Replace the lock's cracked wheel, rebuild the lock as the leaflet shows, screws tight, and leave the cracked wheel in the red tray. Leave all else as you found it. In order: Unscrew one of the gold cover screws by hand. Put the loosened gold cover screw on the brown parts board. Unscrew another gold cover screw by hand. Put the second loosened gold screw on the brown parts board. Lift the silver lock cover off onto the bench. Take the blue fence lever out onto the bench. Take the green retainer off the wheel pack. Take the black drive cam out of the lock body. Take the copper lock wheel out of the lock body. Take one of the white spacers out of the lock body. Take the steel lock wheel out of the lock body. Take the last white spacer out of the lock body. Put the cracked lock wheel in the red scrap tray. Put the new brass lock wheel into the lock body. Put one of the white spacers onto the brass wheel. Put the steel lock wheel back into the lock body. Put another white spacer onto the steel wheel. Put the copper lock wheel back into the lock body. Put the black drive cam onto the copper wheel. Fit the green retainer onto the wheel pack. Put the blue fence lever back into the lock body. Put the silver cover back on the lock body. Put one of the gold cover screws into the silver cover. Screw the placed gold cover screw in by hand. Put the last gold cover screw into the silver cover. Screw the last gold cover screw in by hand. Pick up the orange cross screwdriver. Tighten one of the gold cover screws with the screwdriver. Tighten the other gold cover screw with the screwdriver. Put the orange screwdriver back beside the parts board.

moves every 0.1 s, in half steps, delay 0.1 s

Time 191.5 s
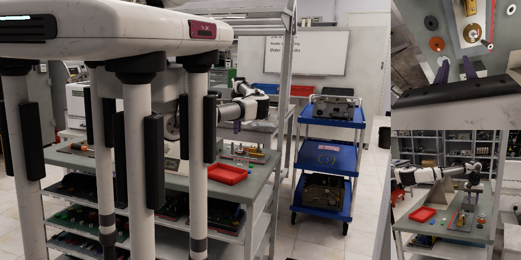C514 R554601633500600501456501410033e558552544

R509526441
R506524463
R502514481
R501506494
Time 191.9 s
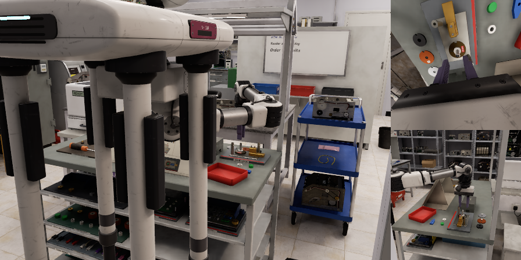C514 R556604620500600501456501410033e564556531

hold
hold
hold
R500508500e501496498
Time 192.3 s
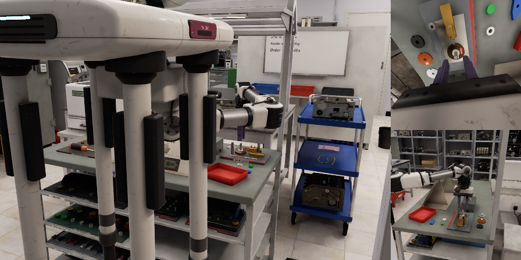C514 R556605619500600500456500410033e564557530

R499518502
R499530502
R500540500
R500546500
